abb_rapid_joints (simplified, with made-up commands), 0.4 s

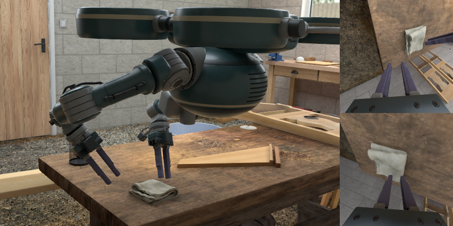R joints 39 16 -71 100 73 -87 -103, 157 35 782, -45 31 -84, -13 -95 -28, 22. L joints 41 67 -63 100 105 -89 -169, 191 232 819, -47 -40 -79, -12 -86 50, 25. Torso joints 524. Camera -660 1008 1253, 62 -75 -20, -77 -64 4
T_ROB_R: MoveAbsJ [38.6,16.1,-71.2,100.2,73.1,-87.1,-103.0], v10, fine, tool0;
T_ROB_R: g_MoveTo 22.1;
T_ROB_L: MoveAbsJ [41.2,67.0,-62.9,99.5,104.9,-89.1,-168.8], v10, fine, tool0;
T_ROB_L: g_MoveTo 24.9;
Set_torso [524.2];

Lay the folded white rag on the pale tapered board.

T_ROB_R: MoveAbsJ [35.9,16.0,-73.1,93.8,70.8,-82.8,-109.0], v100, fine, tool0;
T_ROB_R: g_MoveTo 40.0;
